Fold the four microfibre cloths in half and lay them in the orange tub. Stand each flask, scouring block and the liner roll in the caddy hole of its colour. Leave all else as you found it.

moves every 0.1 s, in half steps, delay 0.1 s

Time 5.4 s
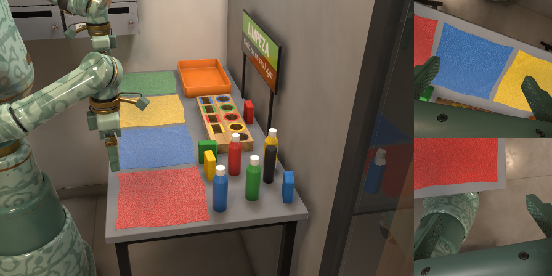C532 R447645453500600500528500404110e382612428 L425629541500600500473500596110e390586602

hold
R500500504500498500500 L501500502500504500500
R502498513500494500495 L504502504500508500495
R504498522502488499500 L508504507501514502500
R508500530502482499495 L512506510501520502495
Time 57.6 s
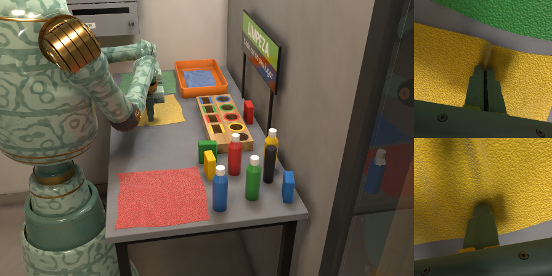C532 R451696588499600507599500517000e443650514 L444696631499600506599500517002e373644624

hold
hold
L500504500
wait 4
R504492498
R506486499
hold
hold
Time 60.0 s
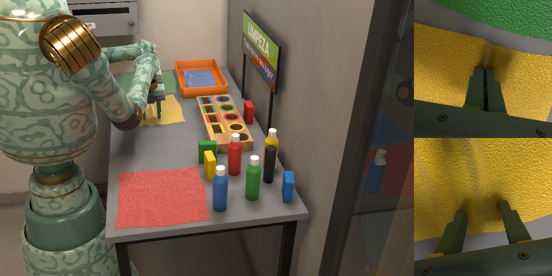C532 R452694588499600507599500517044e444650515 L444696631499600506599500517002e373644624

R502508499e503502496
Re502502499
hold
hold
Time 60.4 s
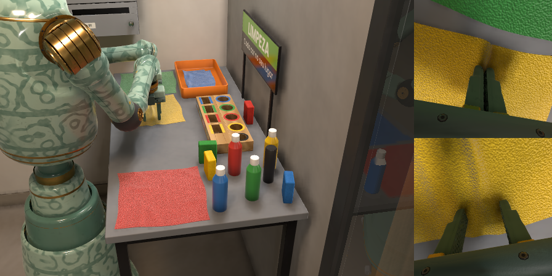C532 R452695588499600507599500517044e445650514 L444696631499600506599500517002e373644624

hold
R501502502
R501506502
R500508500
R500506500
R500508500
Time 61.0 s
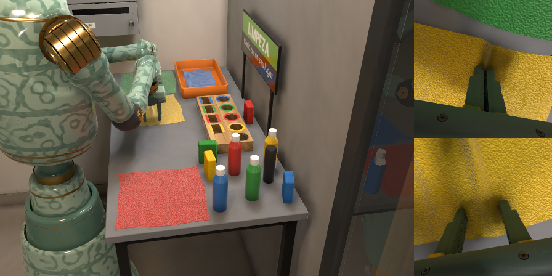C532 R453696588499600507599500517044e444650514 L444696631499600506599500517002e373644624

hold
R500506500
R500506500501500497500
hold
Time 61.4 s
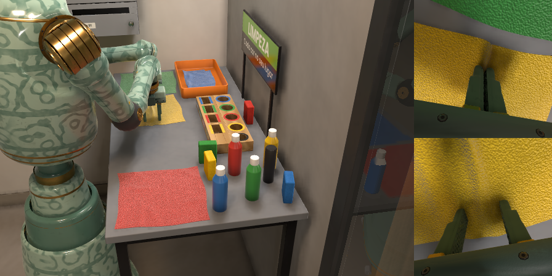C532 R453696588498600507599500517044e444650515 L444696631499600506599500517002e373644624

hold
R500506500500500500490
R500506500500500500490
R502506499e504500496
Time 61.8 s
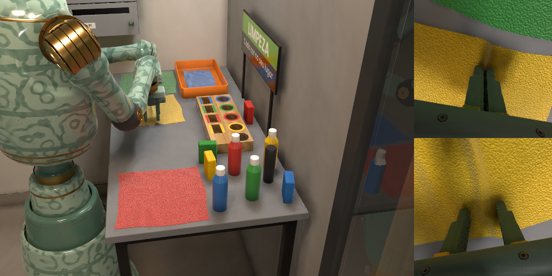C532 R452696588498600507599501517035e444650515 L444696631499600506599500517002e373644624

hold
R502506499501500497493
hold
R504506500501500497492
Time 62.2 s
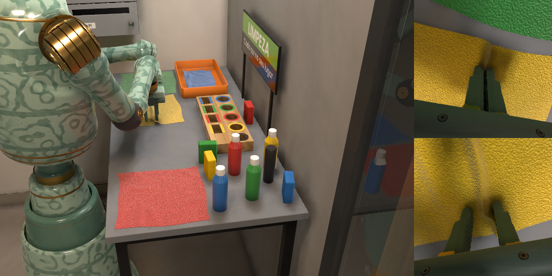C532 R452696588499600507599500517028e445650514 L444696631499600506599500517002e373644624

hold
R504506500500500500492
hold
R504506500501500497494
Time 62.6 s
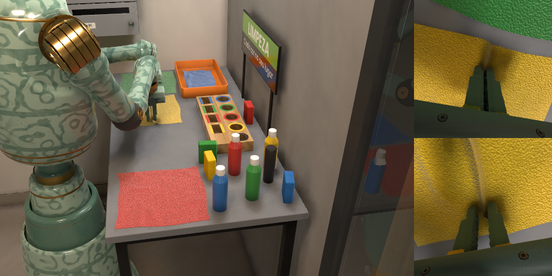C532 R452696588498600507599501517014e445650514 L444696631499600506599500517002e373644624

hold
R502506499499500498495
hold
hold
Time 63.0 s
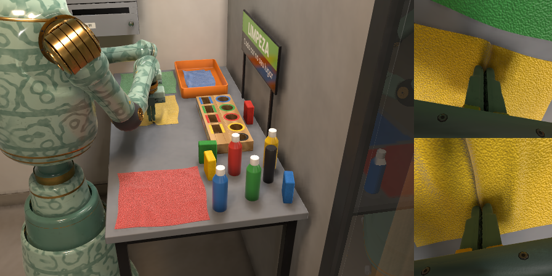C532 R452696589499600507599500517002e445650514 L444696631499600506599500517002e373644624

hold
R504508498
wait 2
R502498499 L500496500
R502488499 L500486500
R501472497 L500470500503500501500
R499458498 L499458498
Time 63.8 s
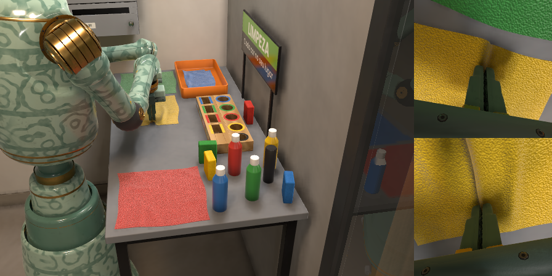C532 R453694589499600507599500517002e445650514 L444694631499600506599500517002e373643625

R499450498e530486505 L500450500
R500444500500502500500e535482507 L500446500
R499442498e534480510 L500444500
R499442498e535478512 L500442500502500499500
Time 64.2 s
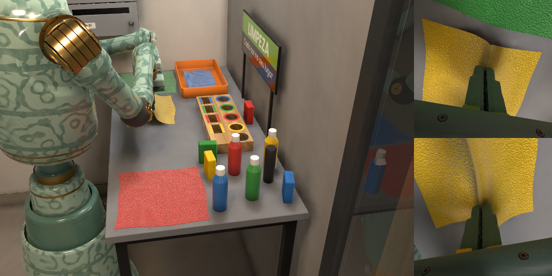C532 R453683589500600507599499516002e451647515 L444682631499600507599500517002e374640628

R503438501504500494500e537476511 L505438502505498493500
R508434503506500486500e539472512 L511434504509498487500
R513434503505500484500e542466513 L513430505510500484500
R518434505505500482500 L518432505509500482500
